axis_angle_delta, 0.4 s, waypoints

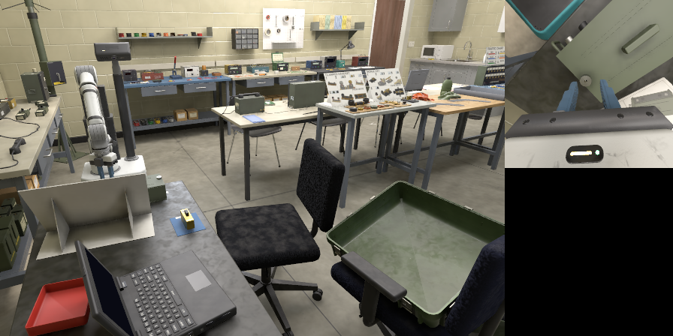R 469 37 830, -1 0 -100, 51 86 0, 38. Base. Camera 1983 175 1448, -86 34 -39, 37 93 -1

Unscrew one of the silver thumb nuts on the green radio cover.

position: 0.0 -0.9 -4.1; rotation: -0.64 -0.69 0.34 0.2
